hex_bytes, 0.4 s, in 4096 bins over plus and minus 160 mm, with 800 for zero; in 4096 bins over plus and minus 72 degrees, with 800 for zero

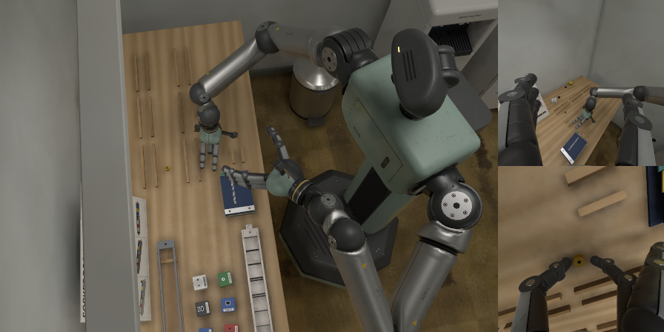R -143 1739 703, 0 100 -5, -15 -5 -99, 29, tips 0 -24 145, 23 101 130, 0 22 147, -23 98 133. L -1 1135 436, -71 24 67, 68 -4 73, 126, tips 0 76 145, 23 -74 147, 0 -74 147, -23 -74 147. Base. Camera 1758, -1 94 33, 100 1 0

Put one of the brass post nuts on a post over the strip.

7FC80C7FF80B800802DEA80084A7FD8008008008007A37FF800800800800800800800800800000800800800800800800800800800800800800800800800
